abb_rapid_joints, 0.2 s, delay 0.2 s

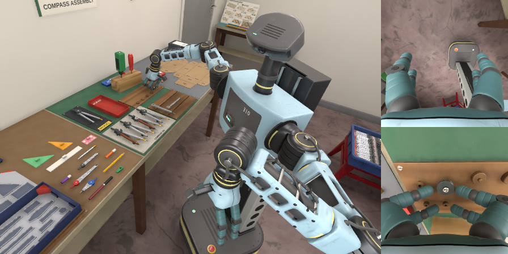R joints 78 111 -98 79 95 -62 -73, 248 -717 -1, 11 -13 -99, 76 65 0, 32, tips 19 -24 108, 19 24 108, -19 18 106, -19 -17 106. L joints 91 72 -62 121 106 -114 142, 369 289 224, 1 0 -100, 0 -100 0, 112, tips 19 66 131, 19 -66 131, -19 -66 131, -19 66 131. Torso joints 615. Base. Camera 597 520 731, -37 -69 -62, -91 39 11
T_ROB_R: MoveAbsJ [77.9,111.2,-98.1,78.8,95.4,-62.5,-73.2], vmax, fine, tool0;
T_ROB_R: g_MoveTo 32.0;
T_ROB_R: Set_thumb [18.6,-24.1,108.4];
T_ROB_R: Set_index [18.6,24.1,108.3];
T_ROB_R: Set_middle [-18.6,17.8,105.6];
T_ROB_R: Set_ring [-18.6,-17.2,105.9];
T_ROB_L: MoveAbsJ [91.0,72.1,-61.7,120.7,105.9,-114.4,142.1], vmax, fine, tool0;
T_ROB_L: g_MoveTo 111.7;
T_ROB_L: Set_thumb [18.6,66.1,131.1];
T_ROB_L: Set_index [18.6,-66.4,131.0];
T_ROB_L: Set_middle [-18.6,-66.1,131.0];
T_ROB_L: Set_ring [-18.6,66.1,131.0];
Set_torso [615.3];
Set_base [0.0,0.0,0.0];

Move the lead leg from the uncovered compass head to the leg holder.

T_ROB_R: MoveAbsJ [77.2,109.5,-90.4,79.4,95.9,-76.3,-71.2], vmax, fine, tool0;
T_ROB_R: g_MoveTo 30.3;
T_ROB_R: Set_thumb [18.6,-23.3,108.9];
T_ROB_R: Set_index [18.6,22.8,108.9];
T_ROB_R: Set_middle [-18.6,22.3,108.0];
T_ROB_R: Set_ring [-18.6,-23.0,108.6];
T_ROB_L: MoveAbsJ [91.0,72.1,-61.7,120.7,106.0,-114.4,142.1], vmax, fine, tool0;
T_ROB_L: Set_index [18.6,-66.1,131.0];
Set_base [0.0,-0.1,0.0];
